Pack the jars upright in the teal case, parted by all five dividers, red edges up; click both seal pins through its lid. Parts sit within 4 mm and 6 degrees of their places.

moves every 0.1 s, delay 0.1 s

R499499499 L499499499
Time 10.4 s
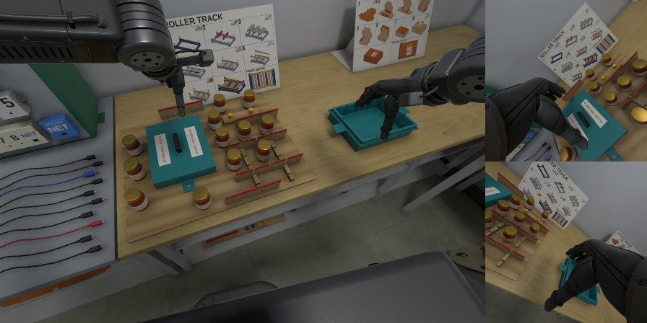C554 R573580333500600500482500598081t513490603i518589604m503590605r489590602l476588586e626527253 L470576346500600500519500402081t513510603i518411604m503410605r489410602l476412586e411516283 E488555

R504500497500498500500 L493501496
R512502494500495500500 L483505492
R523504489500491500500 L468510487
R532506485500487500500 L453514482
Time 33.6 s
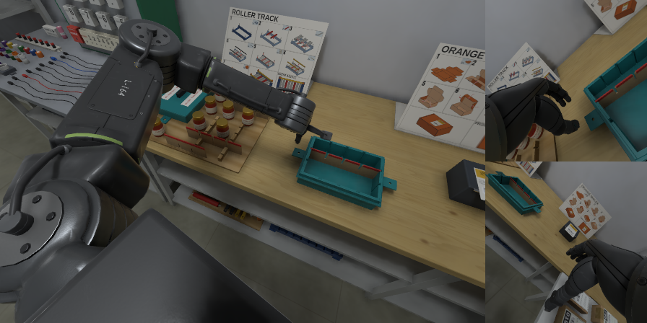C551 R632585227500600500538500592081t513490603i518589604m503590605r489590602l476588586e587523143 L544614364506599510458512410034t513484604i520437605m505437605r491466555l482468550e463546343 E536552

L423500518499500501500e429499485
L424500518499500501500
L424500518498500502500
L424500518
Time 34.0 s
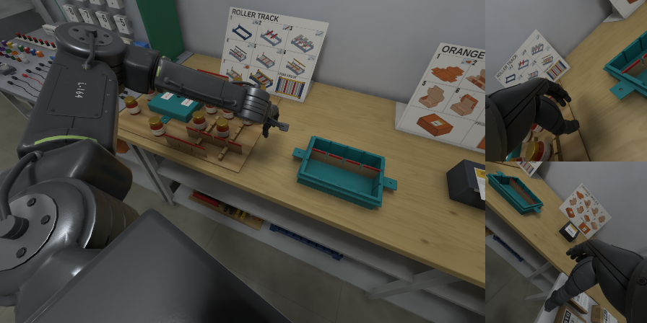C551 R632585227500600500538500592081t513490603i518589604m503590605r489590602l476588586e588523143 L521614370505599509457511410034t513484604i520437605m505437605r491466555l482468550e441546340 E536552

L424500518
L425500518499500501500
L425500518499500501500
L425501518499500501500
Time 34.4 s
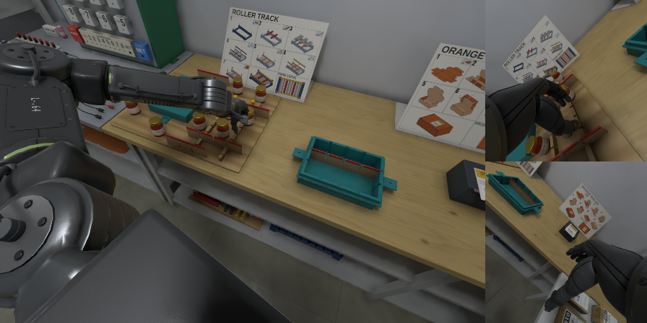C551 R632585228500600500538500592081t513490603i518589604m503590605r489590602l476588586e588523143 L499614376504600508457509410034t513484604i520437605m505437605r491466555l482468550e420548330 E536552

L427504517499500501500
L438515514
L453526511
L471530506
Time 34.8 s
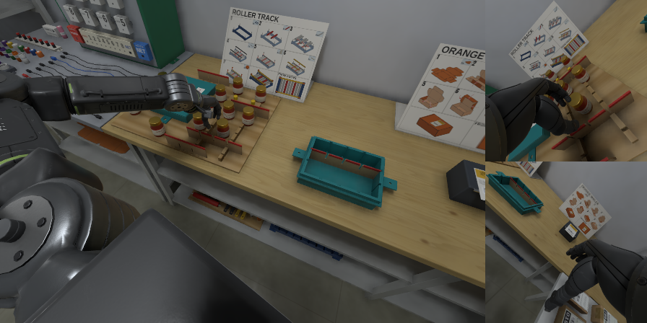C551 R632585228500600500538500592081t513490603i518589604m503590605r489590602l476588586e588523144 L478617382504600506457507410034t513484604i520437605m505437605r491466555l482468550e407552319 E536552

L485528503500500501500
L494518501
L498510500
hold
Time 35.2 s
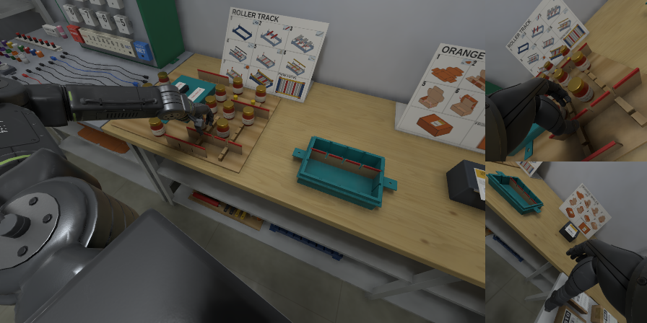C551 R632585228500600500538500592081t513490603i518589604m503590605r489590602l476588586e588523143 L473625383503600506457507410034t513484604i520437605m505437605r491466555l482468550e406554317 E536552

hold
hold
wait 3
L501499498
hold
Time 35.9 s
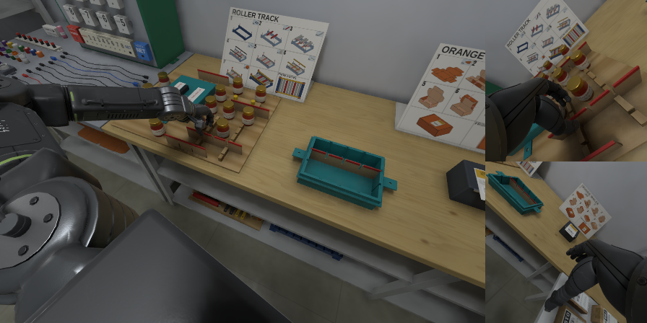C551 R632585228500600500538500592081t513490603i518589604m503590605r489590602l476588586e588523144 L473625383503600506457507410034t513484604i520437605m505437605r491466555l482468550e406553318 E536552

hold
hold
hold
L500504499t500498500i500502500m500502500
L500509498t500496500i500504500m500504500
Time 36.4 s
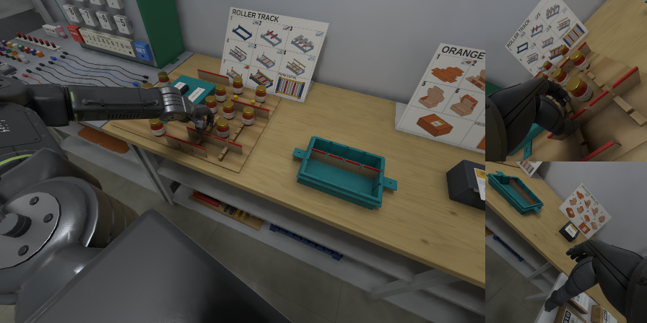C551 R632585228500600500538500592081t513490603i518589604m503590605r489590602l476588586e588523144 L473625383503600506457507410034t513484604i520437605m505437605r491466555l482468550e406553318 E536552

L500515498t500496500
L500517498t500496500i500503500m500504500
L499516499t500497500i500503500m500504500
L499513499t500497500i500503500m500504500
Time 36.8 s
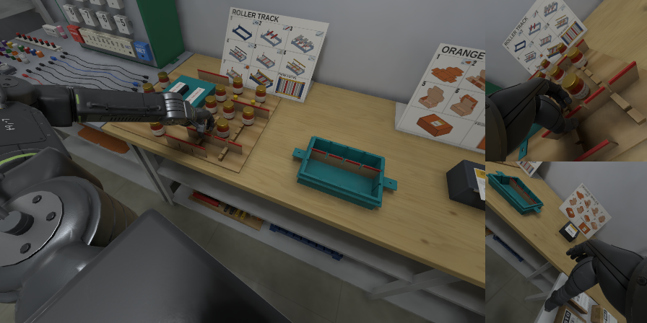C551 R632585228500600500538500592081t513490603i518589604m503590605r489590602l476588586e588523144 L473630383503600506457507410026t513480604i520441605m505442605r491466555l482468550e407554319 E536552

Lt500497500i500503500m500504500
Lt500497500i500503500m500504500
Lt500496500i500503500m500504500
Li500503500m500504500
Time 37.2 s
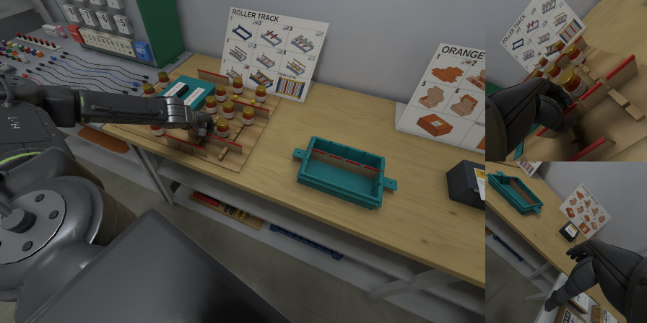C551 R632585228500600500538500592081t513490603i518589604m503590605r489590602l476588586e588523143 L473632383503600506457507410018t513477604i520445605m505447605r491466555l482468550e408554320 E536552

Lt500496500i500503500m500504500
Lt499496500i500503500m500504500
Li500503500m500504500
Lt500496500i500503500m500504500
